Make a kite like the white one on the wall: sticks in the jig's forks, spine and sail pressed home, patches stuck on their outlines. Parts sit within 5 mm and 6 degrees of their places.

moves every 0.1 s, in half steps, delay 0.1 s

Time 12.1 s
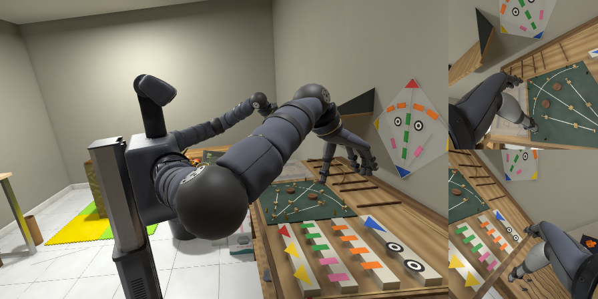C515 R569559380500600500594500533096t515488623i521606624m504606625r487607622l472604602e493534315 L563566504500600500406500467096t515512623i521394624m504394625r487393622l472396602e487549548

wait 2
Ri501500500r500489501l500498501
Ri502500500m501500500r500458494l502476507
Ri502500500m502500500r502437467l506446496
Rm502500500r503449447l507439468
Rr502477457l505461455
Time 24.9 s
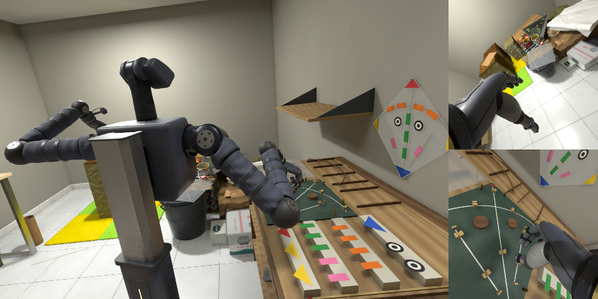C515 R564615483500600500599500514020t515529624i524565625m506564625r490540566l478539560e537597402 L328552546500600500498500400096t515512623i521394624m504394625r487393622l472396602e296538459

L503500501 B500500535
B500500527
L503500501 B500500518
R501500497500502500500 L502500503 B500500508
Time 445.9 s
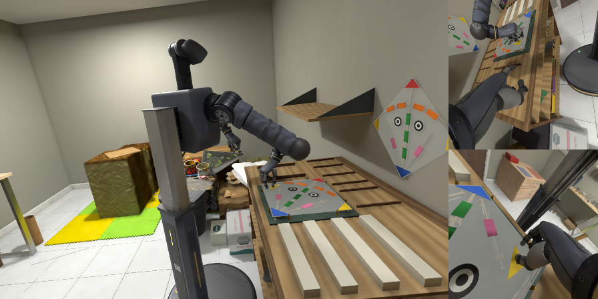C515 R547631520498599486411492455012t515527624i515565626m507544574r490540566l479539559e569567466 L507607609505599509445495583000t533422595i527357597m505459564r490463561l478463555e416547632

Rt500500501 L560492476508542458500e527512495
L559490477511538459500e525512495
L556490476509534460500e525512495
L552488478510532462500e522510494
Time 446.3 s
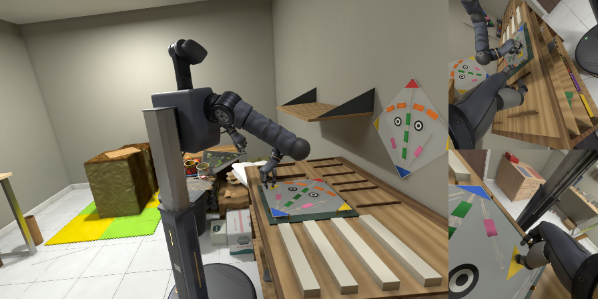C515 R547631520498599486411492455012t515528625i515565626m507544574r490540566l479539559e569567466 L523605603540591508475503597000t533422595i527357597m505459564r490463561l478463555e423550630

L549488481511528463500e522510494
Rt500499499 L547486482510524466500e522508494
L542488485511522468500e520508495
L540488486511520471500e518508494
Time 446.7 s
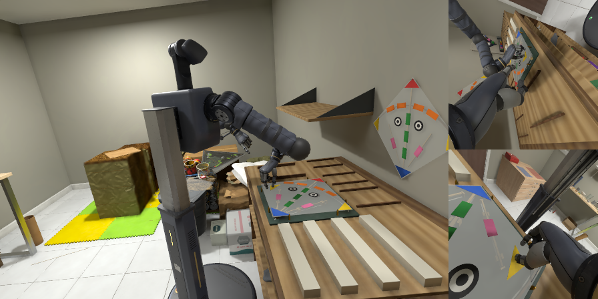C515 R547631520498599486411492455012t515528624i515565626m507544574r490540566l479539559e569567466 L534602599563577505494499600000t533422595i527357597m505459564r490463561l478463555e428552629

L534488487511516475500e516506495
L531486489509514476500e513504495
L524490490508512479500e511504496
L521492492506508483500e510506497
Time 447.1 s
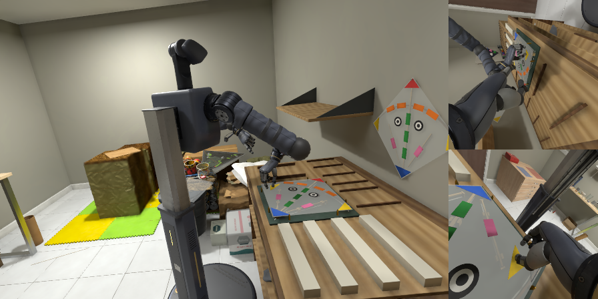C515 R547630520498599486411492455012t515527624i515565626m507544574r490540566l479539559e569567466 L541599597575566502503493600000t533422595i527357597m505459564r490463561l478463555e430553628

L517494493506508487500e510506497
L515494494506506490500e508502498
L510494497502504492500
L503496498
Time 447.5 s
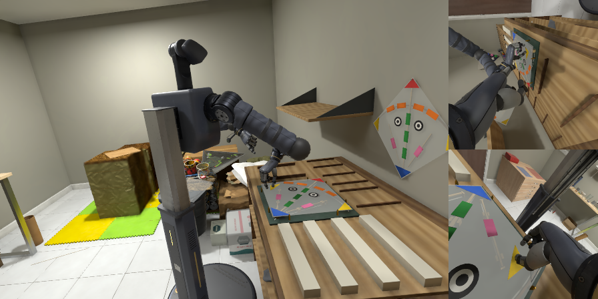C515 R547631520498599486411492455012t515527624i515565626m507544574r490540566l479539559e569567466 L544598595581559501507488599000t533422595i527357597m505459564r490463561l478463555e432553628

L502500499
hold
L500500500
hold
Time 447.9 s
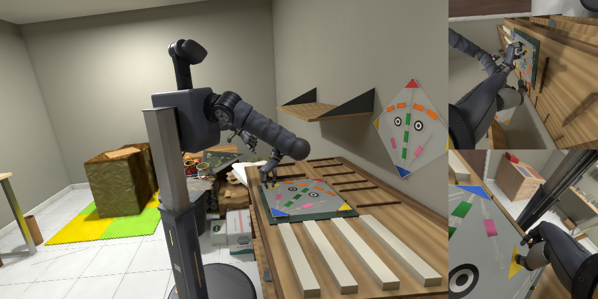C515 R547631520498599486411492455012t515527624i515565626m507544574r490540566l479539559e569567466 L545597595582558500508488599000t533422595i527357597m505459564r490463561l478463555e433554627

hold
Rt500500501 L510514482
L524530465
L533544450
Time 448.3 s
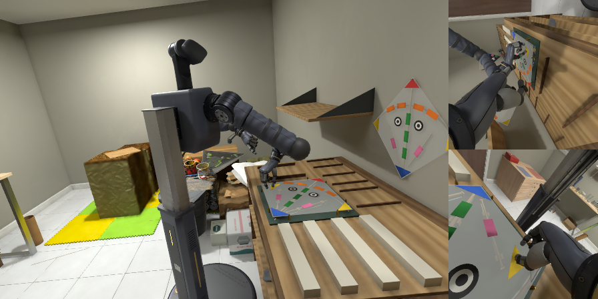C515 R547630520498599486411492455012t515527625i515565626m507544574r490540566l479539559e569567466 L547600591582558500508489599000t533422595i527357597m505459564r490463561l478463555e435556626

L538548445502500499500e544520476
L536552439
L537550441
Rt501500499 L537550441
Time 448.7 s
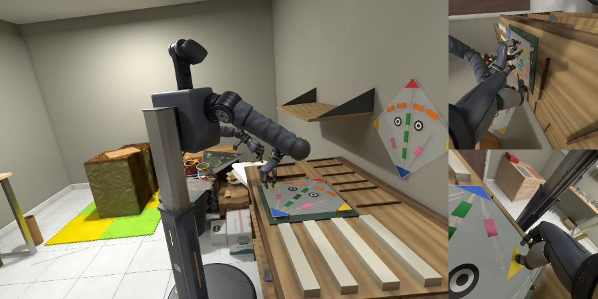C515 R547631520498599486411492455012t515528625i515565626m507544574r490540566l479539559e569567466 L555611579582558501508488599000t533422595i527357597m505459564r490463561l478463555e445561619

L537550441
Rt500500499 L536548444
L534542447e543520459
L528534453e537514464
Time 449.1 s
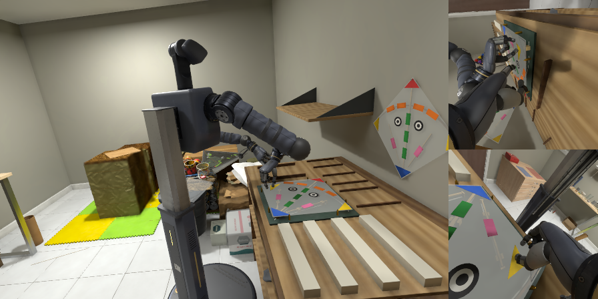C515 R547631520498599486411492455012t515528624i515565626m507544574r490540566l479539559e569567466 L562620568582558500508488599000t533422595i527357597m505459564r490463561l478463555e452566612

L524528458
Rt500499500 L519522466
L518518471
L514516473
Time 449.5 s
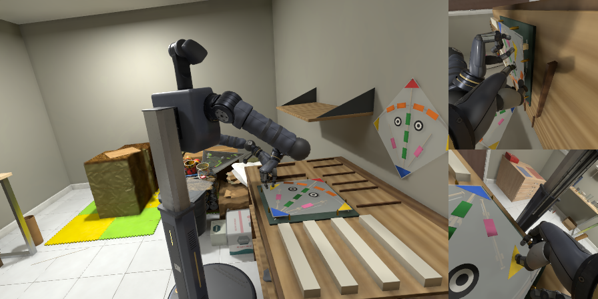C515 R547631520498599486411492455012t515527624i515565626m507544574r490540566l479539559e569567466 L568626559582558501508488599000t533422595i527357597m505459564r490463561l478463555e460570603

Rt500500501 L514512476
L508508486
L503502494
hold
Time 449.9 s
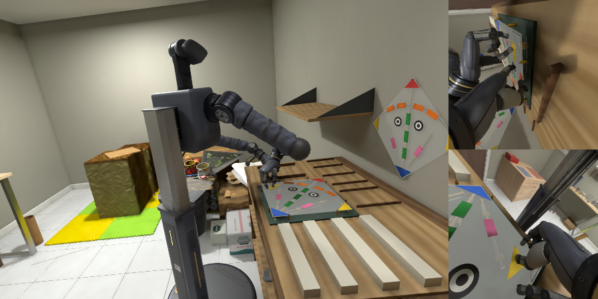C515 R547631520498599486411492455012t515528625i515565626m507544574r490540566l479539559e569567466 L570628556582558501508488599000t533422595i527357597m505459564r490463561l478463555e462571600

hold
L502502496
R499498498 L505506492
R499496498 L506506487
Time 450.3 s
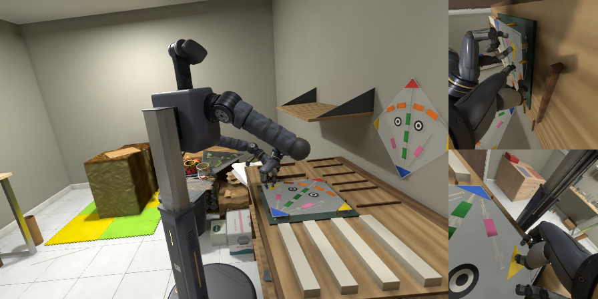C515 R547631520498599486411492455012t515527625i515565626m507544574r490540566l479539559e569567466 L570629555582558501508488599000t533422595i527357597m505459564r490463561l478463555e462571600

L506506487
R500496500t501500499 L506506490
R500496500 L503506494
L502502496
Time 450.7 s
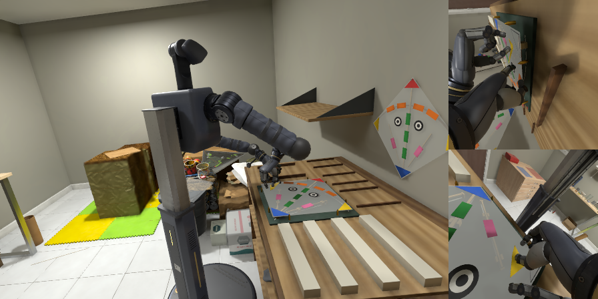C515 R547630520498599486411492455012t515528624i515565626m507544574r490540566l479539559e569567466 L571630553582558501508488599000t533422595i527357597m505459564r490463561l478463555e464572597

hold
hold
hold
Rt501499501 L498496497504504495500
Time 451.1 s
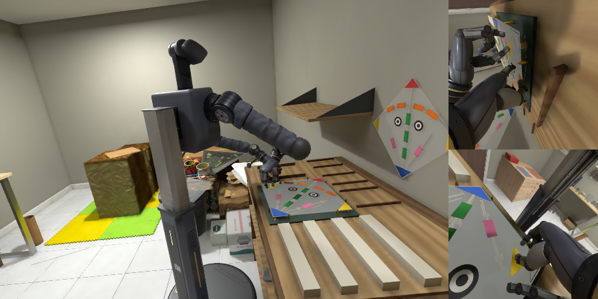C515 R547630520498599486411492455012t515528624i515565626m507544574r490540566l479539559e569567466 L571630553582558501508488599000t533422595i527357597m505459564r490463561l478463555e464572596

L499492494507508489500
L498490492510512485500
L497490490511514484500
L494492490510512485500e492500507
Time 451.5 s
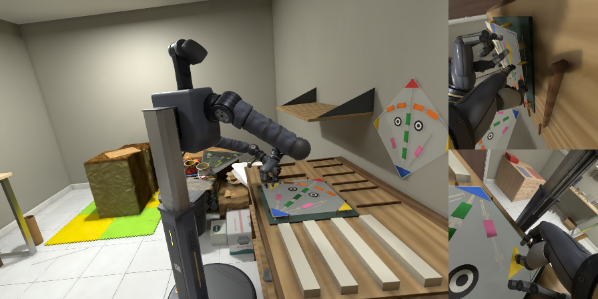C515 R547630520498599486411492455012t515527625i515565626m507544574r490540566l479539559e569567466 L571628551586551498513482597000t533422595i527357597m505459564r490463561l478463555e463573597

Rt500499500 L490494492507508489500e492500510
L487496494
L484500493
L484500493
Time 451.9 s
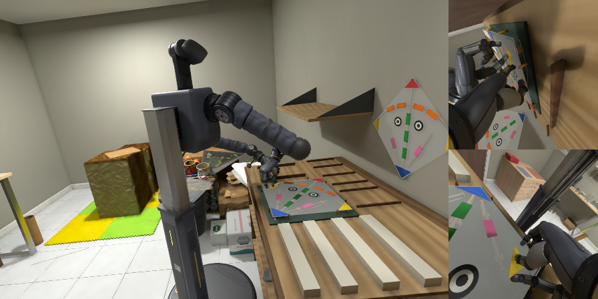C515 R547630520498599486411492455012t515527624i515565626m507544574r490540566l479539559e569567466 L569627549589545496516476596000t533422595i527357597m505459564r490463561l478463555e461574599

L485502495
L491500496
L496500498
hold
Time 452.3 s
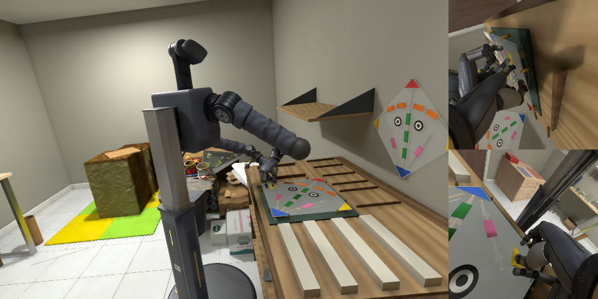C515 R547630520498599486411492455012t515527624i515565626m507544574r490540566l479539559e569567466 L567627548589545496516476596000t533422595i527357597m505459564r490463561l478463555e459574600

Li500499499
hold
Rt501499500 Li500499500
L499502498
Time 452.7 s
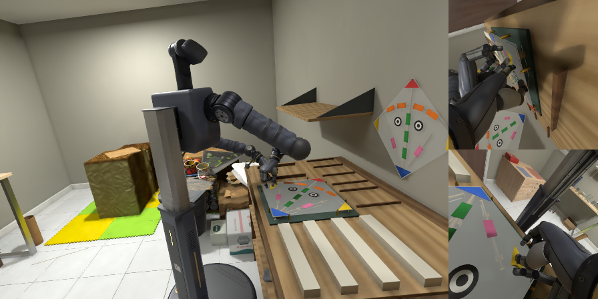C515 R547630520498599486411492455012t515528624i515565626m507544574r490540566l479539559e569567466 L567627548589545496516476596000t533422595i527356597m505459564r490463561l478463555e459574600

L500504500
Li500501501
L500502500i500500499
R497498499 Li501497496
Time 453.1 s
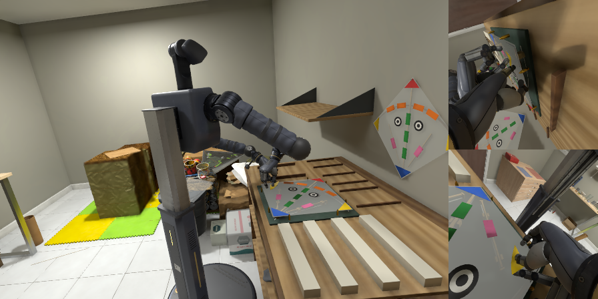C515 R547630520498599486411492455012t515528624i515565626m507544574r490540566l479539559e569567466 L567628548589545496516476596000t533422595i526357597m505459564r490463561l478463555e459574599

R497496499 Li501497495
R497494499 Li502498496
R498494497
R498494497 Li501502502
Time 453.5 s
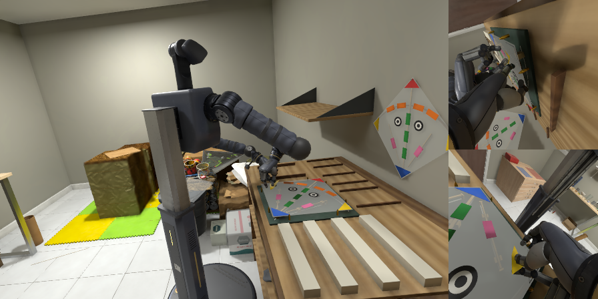C515 R547629520498599486411492455013t515527624i515565626m507544574r490540566l479539559e569567466 L567628548589545496516476596000t533422595i527354593m505459564r490463561l478463555e459574599

R496496498t500501500 Li500504506
hold
Li499504506
Li499505506
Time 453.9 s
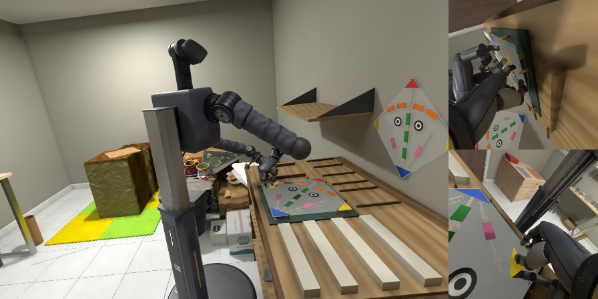C515 R546628519498599486411492455012t515528624i515565626m507544574r490540566l479539559e569566465 L567628548589545496516477596000t533422595i527357598m505459564r490463561l478463555e459574599

Li499503504
Li501500501
Li502497496
Li503495494
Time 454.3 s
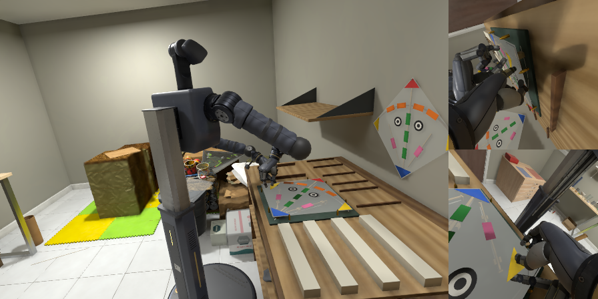C515 R546628519498599486411492455012t515528624i515565626m507544574r490540566l479539559e569566465 L567628548589545496516477596000t533422595i526360601m505459564r490463561l478463555e459574599

Li504495494
Li504495494
Li503496494
Li502496494
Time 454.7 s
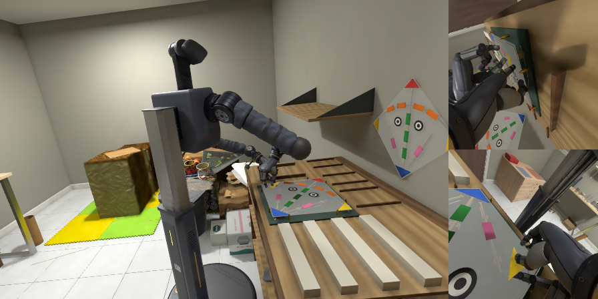C515 R546628519498599486411492455012t515528624i515565626m507544574r490540566l479539559e569566465 L567628548589545496516477596000t533422595i528355596m505459564r490463561l478463555e459574599

Li501496494
R500498500 Li500496494
R500496500 Li499496493
R500494500 Li499496493
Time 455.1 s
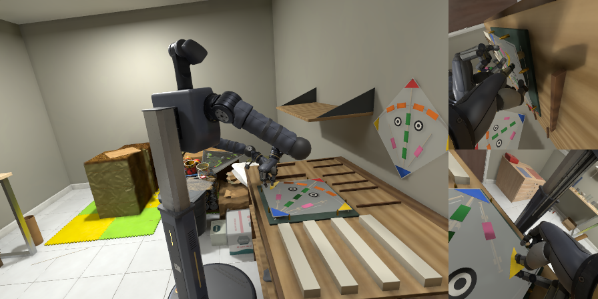C515 R546628519498599486411492455012t515528624i515565626m507544574r490540566l479539559e569566465 L567628548589545496516477596001t533422595i528352592m505459564r490463561l478463555e459574599

R500494500
R500494500 Li500500501
R500496500 Li500502503
R500496500 Li500503504
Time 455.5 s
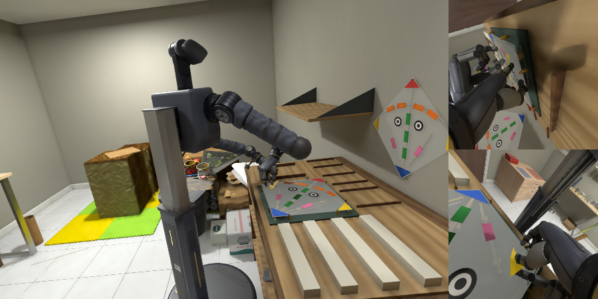C515 R546627519498599486411492455012t515528624i515565626m507544574r490540566l479539559e570566465 L567628548589545496516476596002t533422595i527352591m505459564r490463561l478463555e459574599

R500496500 Li500504505
R500496500
Li500502503
Li501502503
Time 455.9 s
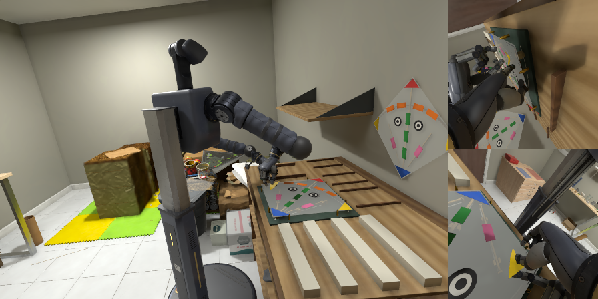C515 R546626519498599486411492455012t515528624i515565626m507544574r490540566l479539559e570566465 L567628548589545496516476596000t533422595i526355596m505459564r490463561l478463555e459574599

Li501503503
Li502498498
Li502496494
R498500501
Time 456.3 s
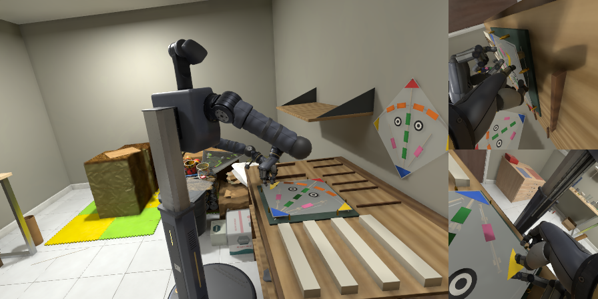C515 R546626519498599486411492455012t515528624i515565626m507544574r490540566l479539559e570566465 L567628548589545496516476596000t533422595i527356596m505459564r490463561l478463555e459574599

Li501497494
Li500501500
Li499504505
hold
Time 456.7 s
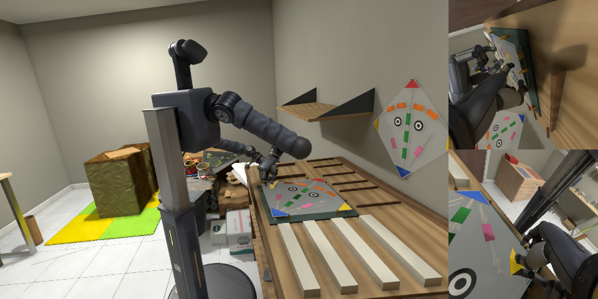C515 R546626519498599486411492455012t515528624i515565626m507544574r490540566l479539559e570566465 L567628548589545496516476596001t533422595i528354592m505459564r490463561l478463555e459574599

Li499504506
Li499504506
Li500505506
Li500503504
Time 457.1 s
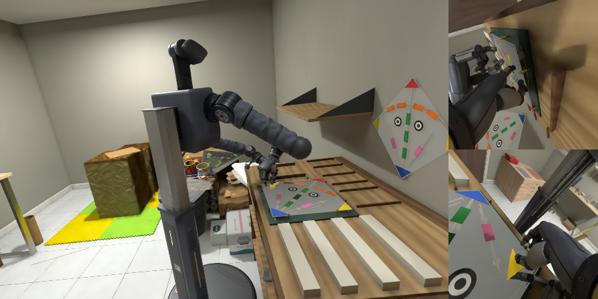C515 R546626519498599486411492455012t515528624i515565626m507544574r490540566l479539559e570566465 L567628548589545496516476596000t533422595i526358599m505459564r490463561l478463555e459574599

Li502500500
Li503497496
Li503496494
Li503495494
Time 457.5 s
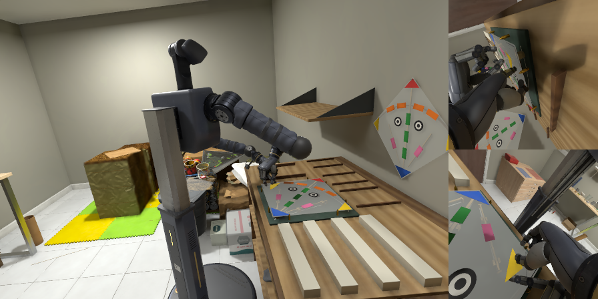C515 R546626519498599486411492455012t515528624i515565626m507544574r490540566l479539559e570566465 L567628548589545496516477596000t533422595i526359601m505459564r490463561l478463555e459574599

R499498498 Li503495494
R501480495 Li503495494
R505460485499504498500 Li502496494
R502454468492522495500 Li502496494
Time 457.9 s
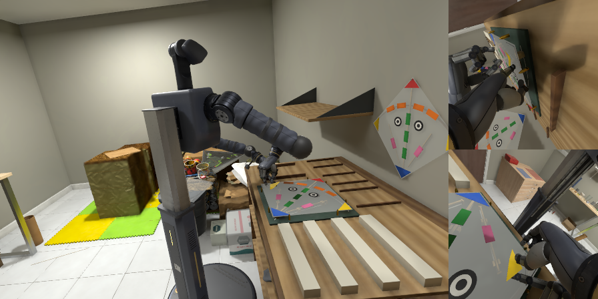C515 R546623519498599486411492455012t515528624i515565626m507544574r490540566l479539559e570565464 L567628548589545496516477596000t533422595i528355595m505459564r490463561l478463555e459574599

R496460454487544489500 Li501496494
R492468451485556486500 Li500496493
R492476458483558487500 Li499496493
R494480471484560489500 Li499496493
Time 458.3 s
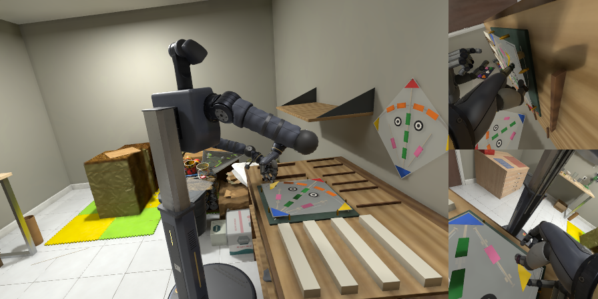C515 R546615509500597477401497486012t515528624i515565626m507544574r490540566l479539559e571557453 L567628548589545496516477596002t533422595i528352591m505459564r490463561l478463555e459574599

R498484480483560487500 Li499498497
R500486488483558487500 Li500501502
R503490494483558487500 Li500503504
R506492499485560486500 Li500503504
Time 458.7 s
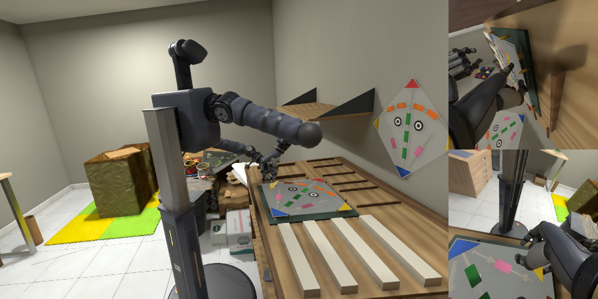C515 R545612505497594466405508529012t515528624i515565626m507544574r490540566l479539559e571548443 L567628548589545496516476596002t533422595i527352591m505459564r490463561l478463555e459574599

R509494504485560486500 Li500503504
R512496509483558487500 Li500503503
R514500512483558487500
R518502515485560486500
